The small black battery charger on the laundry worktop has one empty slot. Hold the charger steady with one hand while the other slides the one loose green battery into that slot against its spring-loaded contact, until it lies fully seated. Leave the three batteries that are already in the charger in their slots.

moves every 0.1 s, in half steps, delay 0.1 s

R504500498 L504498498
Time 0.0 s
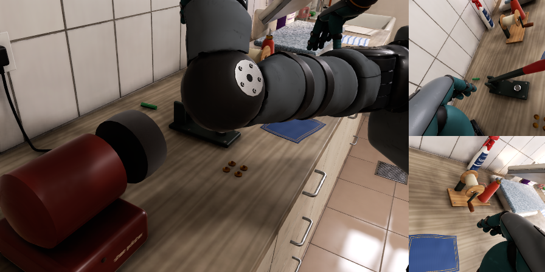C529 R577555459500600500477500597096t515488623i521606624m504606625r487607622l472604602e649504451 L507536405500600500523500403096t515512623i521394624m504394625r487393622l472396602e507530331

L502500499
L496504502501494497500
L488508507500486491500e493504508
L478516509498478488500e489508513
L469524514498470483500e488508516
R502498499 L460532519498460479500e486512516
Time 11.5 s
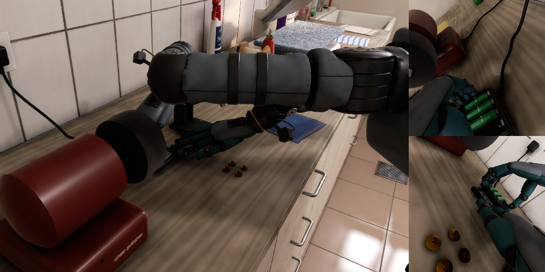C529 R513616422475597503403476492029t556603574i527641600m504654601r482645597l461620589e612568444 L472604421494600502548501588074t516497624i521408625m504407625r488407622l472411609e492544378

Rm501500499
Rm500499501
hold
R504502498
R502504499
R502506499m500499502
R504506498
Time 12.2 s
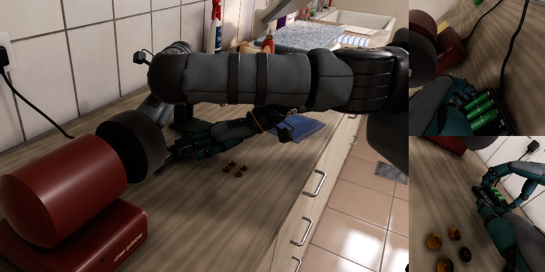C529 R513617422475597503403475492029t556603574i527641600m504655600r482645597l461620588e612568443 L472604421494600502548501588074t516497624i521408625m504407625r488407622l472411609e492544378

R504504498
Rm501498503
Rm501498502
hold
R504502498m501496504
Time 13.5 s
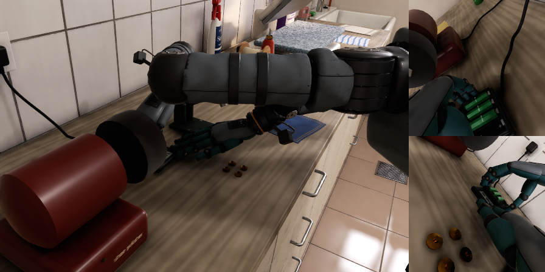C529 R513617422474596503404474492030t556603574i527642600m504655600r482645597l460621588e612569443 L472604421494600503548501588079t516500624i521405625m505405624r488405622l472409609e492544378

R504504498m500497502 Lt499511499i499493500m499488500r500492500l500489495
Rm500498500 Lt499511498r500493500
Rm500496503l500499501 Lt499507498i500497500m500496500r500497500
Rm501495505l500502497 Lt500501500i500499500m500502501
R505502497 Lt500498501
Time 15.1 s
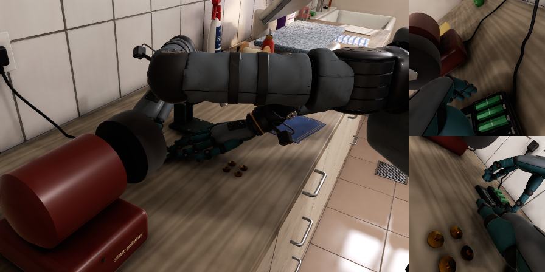C529 R513617422474596503404474492030t556603574i527642599m504656599r482645597l461621588e612569443 L472598421494600503548500588096t515510624i521397625m504397626r488397622l472398603e492542377

Rm500491510 L504474498e501476502
Rm501490511 L502492499e501492502
Ri500502497
L502498499
hold
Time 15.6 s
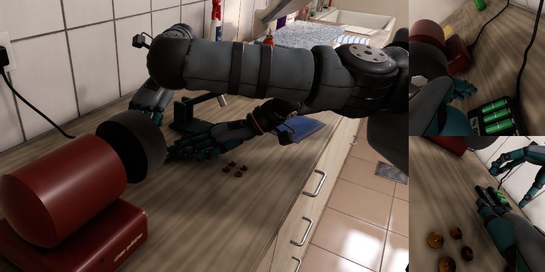C529 R512617422473596503404474492029t556603574i527641600m504655601r482645597l461621588e612569443 L472594421494600503548500588096t515510624i521397625m504397626r488397622l472398603e492538377

Rm501490510 Li499499500m500506500r500501500
Rl500499501 Lt500501500i497498499m500529494r499519500l501508504
Rl499502497 Lt500502500i495498499m501552473r500550485l503534505
Lm502550456r502559460l507559486
Rm501490510 Lt500502500i497497499m502529460r503541446l506554457
Lm501509477l506528455
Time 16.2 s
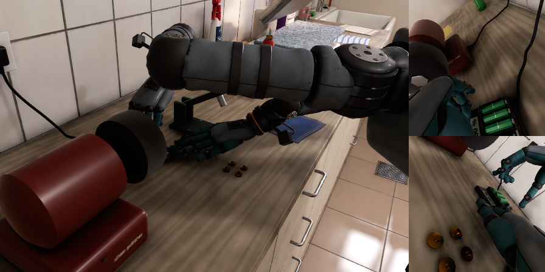C529 R512617422473596503404474492029t556603574i527641600m504654601r482645597l460621588e612569443 L472594421494600503548500588071t515511623i516395624m506454586r489458585l478457591e492538377

Rm501489511 Lm500503493r501502482l501504472
Lm500501494r500500495l500500491
Ll500500498
Ll500500498
Ll500500498
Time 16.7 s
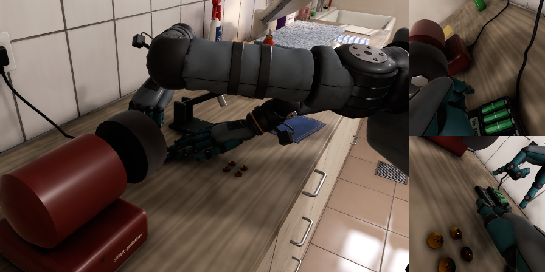C529 R512617422473596503404474492029t556603574i527641600m504654601r482645597l460621588e612569443 L472594421494600503548500588071t515512623i515396624m506456574r490460566l479462561e492538377

R506506499m501488512
Ll500500498
L502498504500506500500t500495501i500506501
L500498513500516500500t500489501i500511501l500499499
Rm501488512 L498500526498530501500t500488501i500512501
L497500538496542502500t500489499
R506506499 L497500542496550502500t500489494i500508491
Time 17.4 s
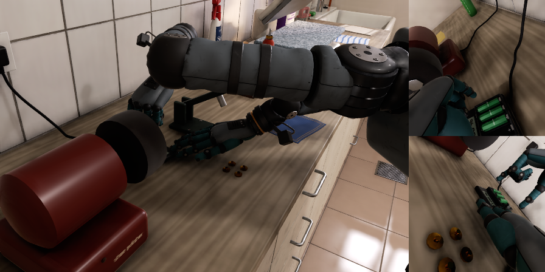C529 R512617422473596503404474492029t556603574i527641600m504654601r482645597l460621588e612569443 L471594426494600503562502578054t515501624i515408626m506456574r490460566l478461560e492538379

L496500543496552502500t500488487i500510486
Rm501488512l500499501 L496500543496550500500t501488484i501511483
Rl500502497 L496500543496550500500t500494490i500505490
Rm502488512 L496500543496550502500t501495494i501503495
R506506499 L496502543496550502500t500498499i500500501
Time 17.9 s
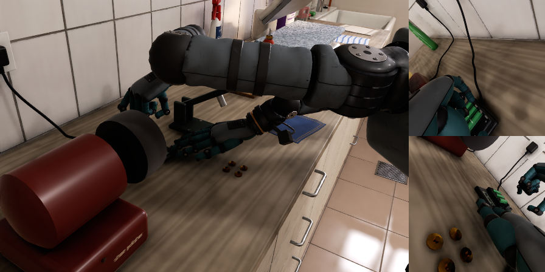C529 R512617422473596503404474492029t556603574i527641600m504653602r482645597l461620589e612569443 L469595438495600501592504539031t516485609i516422609m506456574r490460566l478461560e493538381

L496502543496550502500t501493498i501506499m500500498r500500498l501500498e502492504
Rm502488511 L496502543496550502500t499500500i500500499m500501500r500501500l501500500
L496502543498550501500t500495499i501506497m500500499r500500499l500500499
L496504543497550499500t500502499i500498499m500500501r500500501l500500501
R506506499 L496504543496550502500
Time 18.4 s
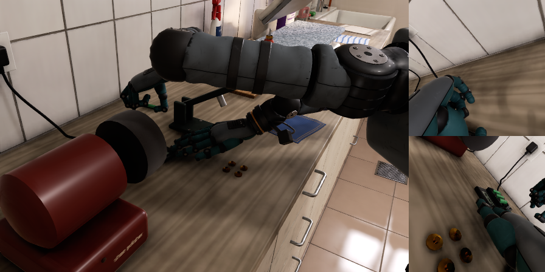C529 R512617422473596503404474492028t556603574i527641600m504653602r482645597l461621588e612569443 L468596451494600499599506491024t516480607i517426607m506457573r490460565l479461559e493537382

L497504545496550502500
L496504543496550502500
Rm502489510 L496504543496550502500
L497506542496550500500
L496506543497550499500
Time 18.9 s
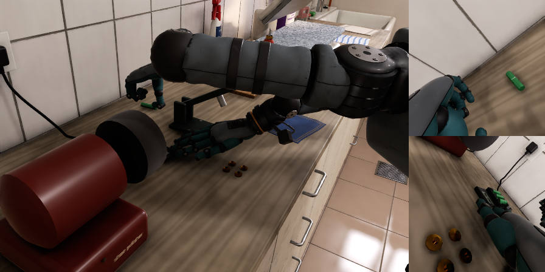C529 R512616422473596503404474492028t556603574i527641600m504652603r482645597l461621588e612569443 L466598464492600498584505445027t516482606i516424607m506457574r490460566l479461560e493538385

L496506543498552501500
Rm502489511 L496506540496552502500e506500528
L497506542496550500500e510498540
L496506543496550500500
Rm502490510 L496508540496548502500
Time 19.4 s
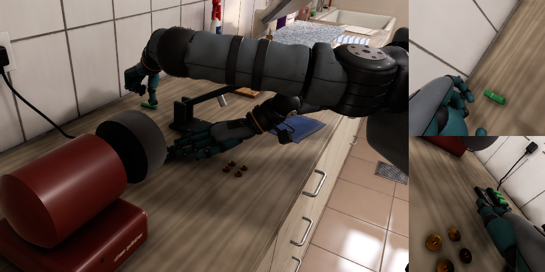C529 R512616422473596503404474492028t556603574i527641600m504653603r482645597l461621588e612569443 L464600477492600497548502412027t516482606i516424607m506457574r490460566l479461560e495539393

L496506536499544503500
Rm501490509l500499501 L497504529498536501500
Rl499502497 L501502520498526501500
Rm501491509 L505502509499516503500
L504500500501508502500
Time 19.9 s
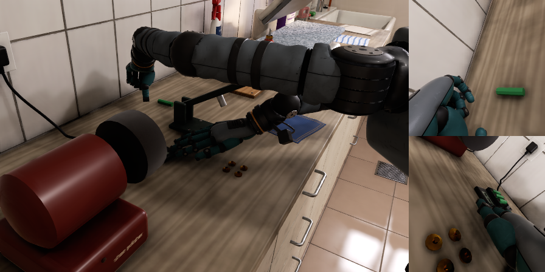C529 R512616422473596503404474492028t556604574i527641600m505653602r482645597l461620589e612569443 L463602486490599498516500401027t516482606i516424607m506457574r490460566l479461560e500543404

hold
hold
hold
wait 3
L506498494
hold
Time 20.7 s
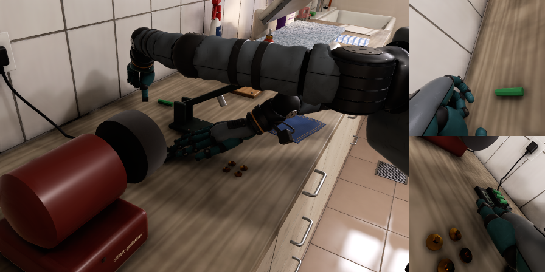C529 R512617422474596503404474492029t556603574i527642600m504653602r482645597l460621588e612569443 L463602486490599499514500401027t516482606i516424607m506457574r490460566l479461560e499543403

hold
hold
Rm502491509 L518498509498504501500
L533500519499508503500
L543504525500510504500
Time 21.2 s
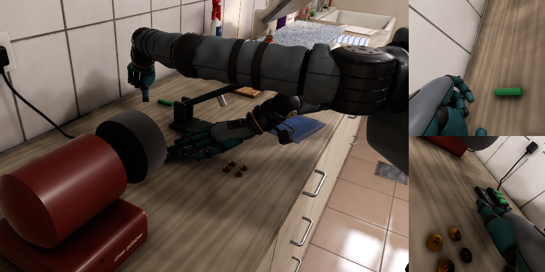C529 R512617422474596503404474492029t556604574i527642599m504653602r482645597l460621588e612569443 L465602487489599498512500401027t516482606i516424607m506457574r490460566l479461560e500543405

L545508526500512504500
Rl500499501 L538514521499510503500
Rl500502497 L527520513501506502500
L514526504501504502500
L506526499
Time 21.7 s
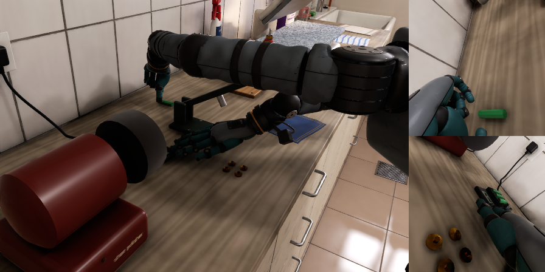C529 R512617422474596503404474492029t556604574i527642599m505653602r482645597l461620589e612569443 L473607493486599499504500400027t516482606i516424607m506457574r490460566l479461560e502546408

L505520497
Rm501492509 L505512497
hold
hold
Rm501493507
